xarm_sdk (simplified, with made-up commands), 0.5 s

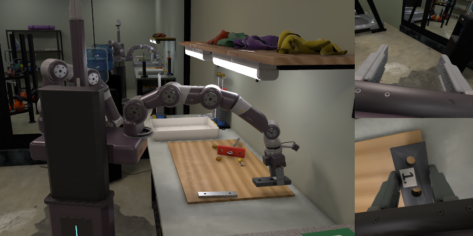R 42 -782 75, 5 -20 -98, -97 -26 0, 50. L 437 171 203, 57 81 -10, 82 -58 -1, 84. Base. Camera -1190 -497 662, 96 11 -26, 11 -99 0
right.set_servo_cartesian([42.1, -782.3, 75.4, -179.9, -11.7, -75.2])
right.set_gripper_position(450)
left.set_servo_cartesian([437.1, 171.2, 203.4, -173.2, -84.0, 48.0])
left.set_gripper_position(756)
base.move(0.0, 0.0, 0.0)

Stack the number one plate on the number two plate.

right.set_servo_cartesian([70.8, -749.3, 84.6, -179.0, -11.7, -71.2])
right.set_gripper_position(357)
left.set_servo_cartesian([437.0, 171.2, 203.4, -173.1, -84.0, 47.8])
base.move(0.0, -0.1, 0.0)
